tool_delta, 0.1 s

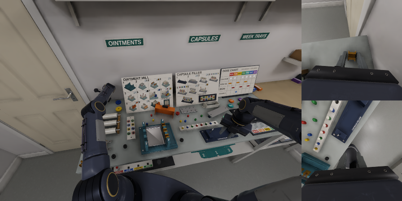R 413 531 285, 0 100 0, 76 0 -65, 30. L -446 682 662, -55 83 3, 5 0 100, 32. Base. Camera 705, 0 69 72, 100 0 0

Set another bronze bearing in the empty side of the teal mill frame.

R500500500 L500500500500500500468 B500500500
